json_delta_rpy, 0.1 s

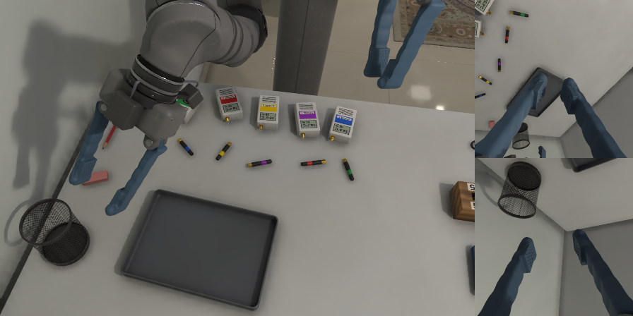R 613 -450 207, 37 -57 -74, 68 71 -20, 52. L 530 -47 292, 32 -16 -93, 94 15 30, 20. Camera 914 -290 680, -57 6 -82, 12 99 -1

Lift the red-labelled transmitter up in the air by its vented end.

{"right": {"position": {"x": -11.7, "y": 5.4, "z": -19.3}, "rotation": {"roll": -0.8, "pitch": -1.0, "yaw": 3.3}}, "left": {"position": {"x": 2.4, "y": -2.2, "z": -2.1}, "rotation": {"roll": 1.3, "pitch": -1.3, "yaw": -3.7}}}
